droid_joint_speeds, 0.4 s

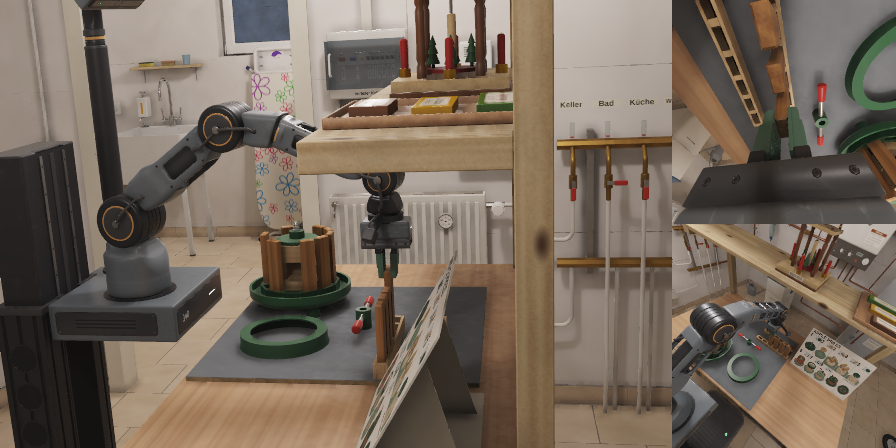R joints 8 45 68 0 66 82, 626 -77 174, 0 -1 -100, -100 -1 0, 13. Torso joints 585. Base. Camera 875 -1728 657, -20 95 -22, 98 19 -6

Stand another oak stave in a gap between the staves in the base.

[-0.18, -0.29, 0.23, 0.00, 0.07, -0.31, 0.93, 0.000, 0.000, 0.000, 0.000]
